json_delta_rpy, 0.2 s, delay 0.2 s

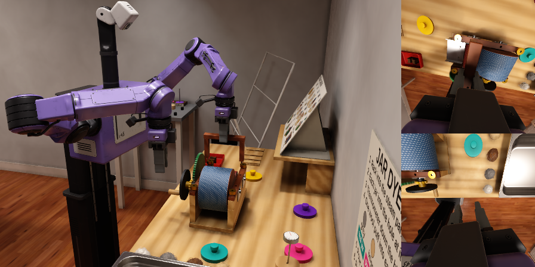R 423 -247 262, 0 0 -100, 35 -93 0, 32. L 498 57 267, -1 6 -100, 19 -98 -6, 21. Base. Camera 960 -1078 695, -42 85 -32, 90 44 0

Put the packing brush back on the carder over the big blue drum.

{"left": {"position": {"x": 3.4, "y": -23.8, "z": -15.9}, "rotation": {"roll": -0.1, "pitch": 0.0, "yaw": -0.2}, "grip": 0.00}}
